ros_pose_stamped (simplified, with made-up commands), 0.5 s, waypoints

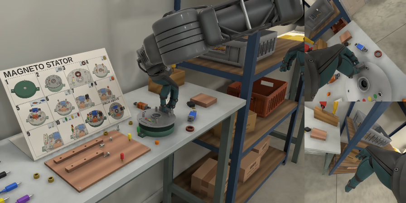R 384 -29 169, 0 0 -100, 100 1 0, 96, tips 15 -12 123, 21 106 124, 4 106 125, -13 107 122. L 423 464 64, -9 14 -99, -51 84 17, 9, tips 15 -35 124, 24 -58 125, 6 -59 125, -10 -43 56. Base. Camera -501 780 529, 88 -25 -41, -27 -96 1
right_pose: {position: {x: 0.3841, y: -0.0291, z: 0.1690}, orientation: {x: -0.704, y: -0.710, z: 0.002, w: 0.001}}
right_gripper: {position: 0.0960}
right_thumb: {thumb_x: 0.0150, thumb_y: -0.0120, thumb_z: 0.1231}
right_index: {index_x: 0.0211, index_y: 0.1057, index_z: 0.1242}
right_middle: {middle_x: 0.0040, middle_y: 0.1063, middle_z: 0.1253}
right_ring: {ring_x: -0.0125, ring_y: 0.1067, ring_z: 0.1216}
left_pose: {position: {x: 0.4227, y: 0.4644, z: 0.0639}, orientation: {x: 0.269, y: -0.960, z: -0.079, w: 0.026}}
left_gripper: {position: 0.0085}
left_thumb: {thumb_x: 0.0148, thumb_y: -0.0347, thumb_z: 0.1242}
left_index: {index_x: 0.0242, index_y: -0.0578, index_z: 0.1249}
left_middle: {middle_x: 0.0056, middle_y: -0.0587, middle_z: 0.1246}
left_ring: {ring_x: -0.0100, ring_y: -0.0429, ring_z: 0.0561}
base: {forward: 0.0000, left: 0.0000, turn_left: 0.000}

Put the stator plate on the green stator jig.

right_pose: {position: {x: 0.3842, y: -0.0290, z: 0.1690}, orientation: {x: -0.704, y: -0.710, z: 0.002, w: 0.001}}
left_pose: {position: {x: 0.4249, y: 0.4634, z: 0.0536}, orientation: {x: 0.284, y: -0.955, z: -0.077, w: 0.028}}
left_gripper: {position: 0.0000}
left_thumb: {thumb_x: 0.0180, thumb_y: -0.0626, thumb_z: 0.1123}
left_index: {index_x: 0.0213, index_y: -0.0442, index_z: 0.1191}
left_middle: {middle_x: 0.0053, middle_y: -0.0478, middle_z: 0.1193}
left_ring: {ring_x: -0.0100, ring_y: -0.0421, ring_z: 0.0566}
